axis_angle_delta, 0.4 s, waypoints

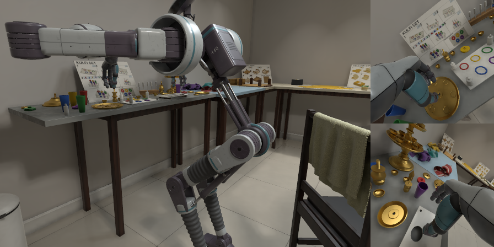R 632 -494 913, 0 -2 -100, -1 -100 2, 82, tips 21 7 153, 34 108 155, 9 110 155. L 587 149 946, 1 -1 -100, -99 13 -2, 31, tips 21 -32 153, 34 -83 154, 9 -84 154. Base. Camera -550 932 1047, 60 -77 -24, -79 -61 0

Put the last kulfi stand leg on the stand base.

right position: 0.0 0.0 0.0; rotation: -0.96 0.18 -0.23 0.1; gripper: 8.2; thumb: 0.0 0.0 0.0; index: 0.0 0.0 0.0; middle: 0.0 0.0 0.0
left position: 0.1 14.7 -0.6; rotation: 0.13 0.18 0.98 2.9; gripper: 3.1; thumb: 0.0 0.0 0.0; index: 0.1 0.0 0.0; middle: 0.0 0.0 0.0
